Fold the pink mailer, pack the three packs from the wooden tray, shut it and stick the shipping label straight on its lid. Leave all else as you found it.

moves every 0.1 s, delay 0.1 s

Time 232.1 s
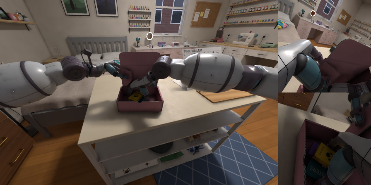C534 R499589364501600506412498547090t521504653i529614654m506615655e625534301 L480554379587549506501509400018t521467652i529429654m504428654e347548276 E504534

L495501498t501517500i500486500m501486500
L494501499t501518500i500491501m501489501
L493501500t501517499i500492501m500491501e495495494
L492501500i500493501m500492501
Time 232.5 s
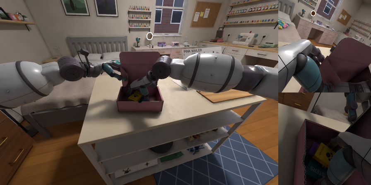C534 R499589364501600506412498547090t521504653i529614654m506615655e625534300 L478554378587549506502509400058t521486653i529407654m506408654e345548274 E504534

L493501500t500499500
L493500501t500494501m500498500
L493501502t500493501
L493501503
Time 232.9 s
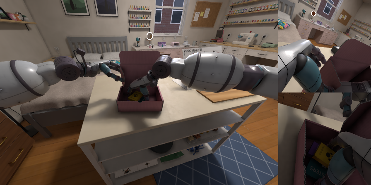C534 R499588364501600506412498547090t521504653i529614654m506615655e625534300 L475553378587550506501509400072t521493653i529401655m506401655e344546272 E504534

L493501503t500498500
L494500503501500500500
L494500503t500499500
L495501503
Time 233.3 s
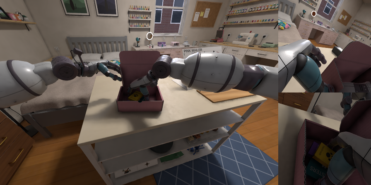C534 R499588364501600506412498547090t521504653i529614654m506615655e625534300 L472553379587549506502509400068t522489653i529401655m506401655e343546270 E504534

L495501503t500499500
L495501502t500498500
L495501502t500497500
L495501502t500497500
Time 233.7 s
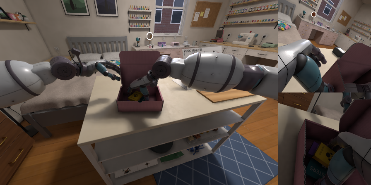C534 R499588364501600506412498547090t521504653i529614654m506615655e625534300 L469553379587549506502510401067t522488653i529401655m506401655e342546269 E504534

L495501503t500497500
L494501503t500497500
L490500503
L487500503
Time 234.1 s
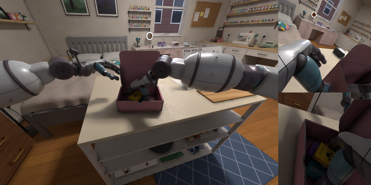C534 R499588364501600506412498547090t521504653i529614654m506615655e625534300 L467553380587549506501510401064t522485653i529401655m506401655e342546268 E504534

L490501502
hold
hold
hold
